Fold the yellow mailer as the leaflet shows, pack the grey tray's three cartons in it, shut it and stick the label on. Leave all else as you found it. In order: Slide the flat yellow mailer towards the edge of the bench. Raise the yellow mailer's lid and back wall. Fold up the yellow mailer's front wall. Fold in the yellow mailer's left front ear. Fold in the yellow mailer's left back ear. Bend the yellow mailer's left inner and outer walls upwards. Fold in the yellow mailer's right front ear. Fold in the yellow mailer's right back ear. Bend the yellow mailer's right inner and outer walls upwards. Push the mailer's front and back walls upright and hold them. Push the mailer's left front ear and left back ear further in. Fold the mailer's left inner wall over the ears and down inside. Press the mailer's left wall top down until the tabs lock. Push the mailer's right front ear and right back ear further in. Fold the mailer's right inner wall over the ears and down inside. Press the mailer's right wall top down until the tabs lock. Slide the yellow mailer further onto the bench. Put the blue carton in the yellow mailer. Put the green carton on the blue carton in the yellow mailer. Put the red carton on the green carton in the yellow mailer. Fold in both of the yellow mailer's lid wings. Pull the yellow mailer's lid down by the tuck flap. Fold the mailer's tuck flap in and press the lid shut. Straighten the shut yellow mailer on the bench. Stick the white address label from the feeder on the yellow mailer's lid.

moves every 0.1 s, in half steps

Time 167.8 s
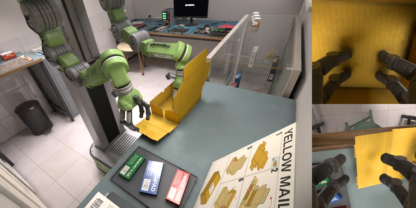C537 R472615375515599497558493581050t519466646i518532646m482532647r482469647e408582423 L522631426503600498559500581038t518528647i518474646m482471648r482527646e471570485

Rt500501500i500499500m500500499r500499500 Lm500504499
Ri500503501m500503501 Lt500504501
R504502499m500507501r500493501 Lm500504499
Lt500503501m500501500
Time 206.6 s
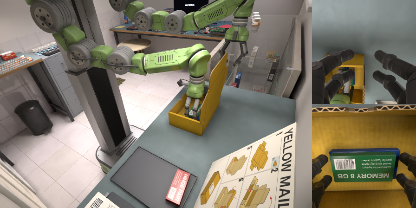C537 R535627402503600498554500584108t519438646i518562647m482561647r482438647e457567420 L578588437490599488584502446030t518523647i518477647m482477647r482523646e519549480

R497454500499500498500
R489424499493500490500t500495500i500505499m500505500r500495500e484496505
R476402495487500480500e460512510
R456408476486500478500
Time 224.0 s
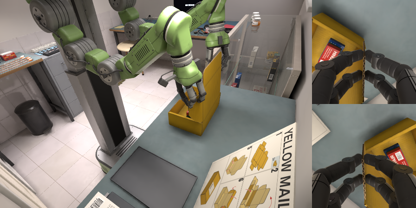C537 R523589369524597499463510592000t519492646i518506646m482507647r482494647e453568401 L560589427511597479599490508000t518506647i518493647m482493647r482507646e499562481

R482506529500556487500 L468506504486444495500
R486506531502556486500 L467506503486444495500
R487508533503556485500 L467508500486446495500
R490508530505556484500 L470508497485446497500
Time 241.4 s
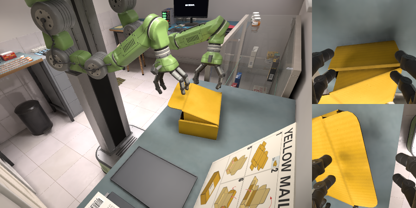C537 R509597404521597488417524550096t518444646i518556646m482555647r482444646e429573427 L552611430482593467588500452097t518557647i518444647m482443647r482555648e499572489

R494436482498484494500 L496498495500488500500
R494436482498484494500 L494498495500488500500
R492434483496484495500 L494498495500488500500
R492446486498486497500 L495498496500490500500r500501500
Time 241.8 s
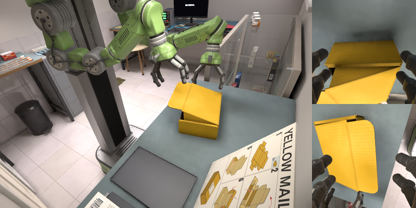C537 R508584400526596489412528539096t518444646i518556646m482555647r482444646e430567425 L552611429485593465592500460109t518563647i518438647m482437647r482562647e497573489

R495472494 L497498500500494500500
hold
hold
L497506500
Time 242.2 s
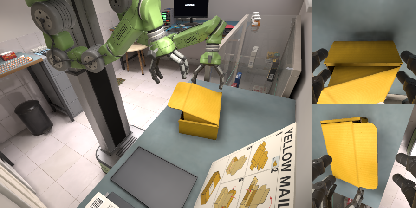C537 R508580400527596489411529536096t518444646i518556646m482555647r482444646e430564424 L552611428486593465593500463110t518563647i518437647m482437647r482563647e497573489

L496520498
L495530496
L496528498
L498524501
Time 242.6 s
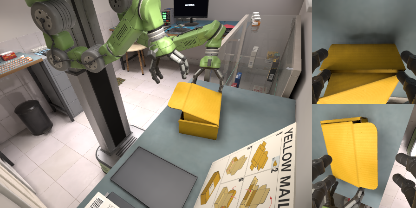C537 R508580400527596489411529536096t518444646i518556646m482555647r482444646e430565424 L551615428486592464593499463110t518563647i518437647m482437647r482563646e496576489

L497530502
L497534502504500502500
L497534502m500501500
hold
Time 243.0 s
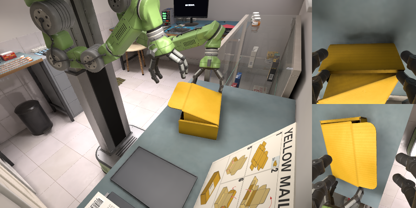C537 R507580400527596489411529536096t518444646i518556646m482555647r482444646e430565424 L552616428487592463593498463110t518563647i518437647m482435646r482562646e496576490

hold
L495534504
Lm500503502r500502501
R503500498
R508502497 Lm500504502
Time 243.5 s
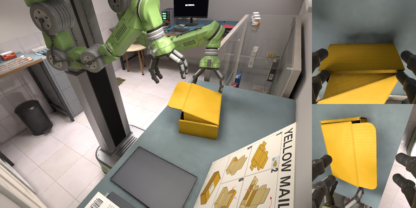C537 R507580400527596489411529536096t518444646i518556646m482555647r482444646e430565424 L552616428487592462593498463110t518563647i518437647m482435646r482562646e496576490

hold
Lm500504502r500503501
hold
Lm500505502
R507506500498494501500 L496530501r500503500
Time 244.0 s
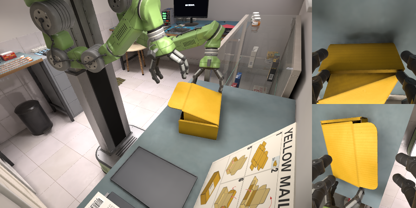C537 R508580400527596489411529536096t518444646i518556646m482555647r482444646e431565424 L551616428487592462593498463110t518563647i518437647m482436646r482562647e496576490

R520522500493478510500 L496520501508496504500
R531536501489464519500 L494508499507494502500m500505502r500503500
R534542502486456521500e536500500 L496494498506494501500r500501500
R531542504487456520500e531494504 L493484498504494499500e495498496
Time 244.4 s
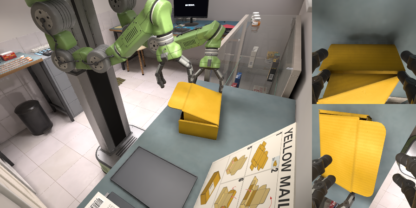C537 R513587400519597488403520513096t518444646i518556646m482555647r482444646e437565424 L551615428486592464594500465110t518563647i518437647m482437647r482565647e496576490

R526540505486456518500e529494505 L492484499m500504501r500500499e498500497
R522540506486460518500 L492494499m500499499r500499500e499502498
R516540505488468514500e522504503 L494504499m500497499r500498500e502504499
R512546503490480507500 L497516500m500496499
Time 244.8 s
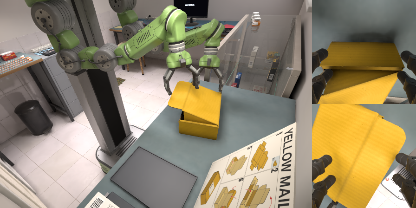C537 R519596400509598483402506483096t518444646i518556646m482555647r482444646e443565425 L551614427487593465594500467110t518563647i518437647m482440648r482564647e495576489

R506548501494490502500 L499520498m500496499
R500542500 L497524500m500498499
R497526500499500498500 L496530501
R497514500498502494500 L494534502
